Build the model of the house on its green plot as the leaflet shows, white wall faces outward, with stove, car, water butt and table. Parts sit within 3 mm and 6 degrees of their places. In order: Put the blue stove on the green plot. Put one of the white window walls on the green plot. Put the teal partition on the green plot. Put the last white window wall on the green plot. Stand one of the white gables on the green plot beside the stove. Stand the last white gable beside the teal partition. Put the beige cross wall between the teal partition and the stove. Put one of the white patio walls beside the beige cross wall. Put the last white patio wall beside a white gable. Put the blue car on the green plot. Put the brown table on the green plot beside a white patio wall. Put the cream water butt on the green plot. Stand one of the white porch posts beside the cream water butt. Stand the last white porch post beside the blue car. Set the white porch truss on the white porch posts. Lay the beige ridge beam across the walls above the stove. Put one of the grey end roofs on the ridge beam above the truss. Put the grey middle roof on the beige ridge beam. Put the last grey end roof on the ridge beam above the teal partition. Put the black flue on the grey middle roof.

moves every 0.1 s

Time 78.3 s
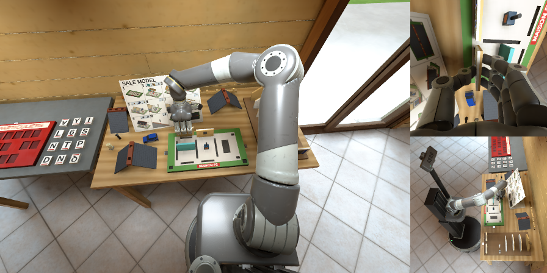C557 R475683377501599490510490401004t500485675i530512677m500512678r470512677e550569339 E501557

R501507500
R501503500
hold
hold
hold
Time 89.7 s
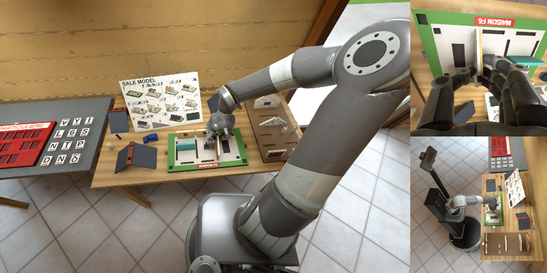C557 R518678361489599499401489491010t500482676i530515678m500515678r470516678e571542305 E501557

Rt500494500m500507500
R500497500t500495500i500505500m500505500
R500490500t500495500i500506500m500505500r500505500
R501480501m500504500
R504469503499502500500
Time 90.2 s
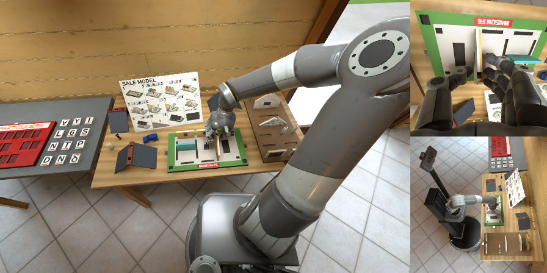C557 R518673361489599499401489491027t500474676i530525678m500524678r470524678e571540302 E501557

R513467511499507500500t500498500r500502500
R528478526499515499500
R541490538499521498500
R545496542499523499500
R545497541499524499500
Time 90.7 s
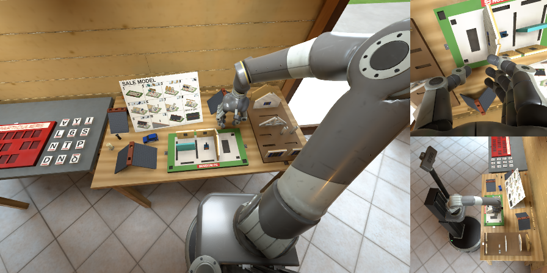C557 R532663374490600501402490517030t500472676i530526678m500526678r470526678e573540299 E501557

R545498541500524498500e511514516
R545499541501524498500
R545500541501524499500
R544499541501524499500
R545500541501524499500
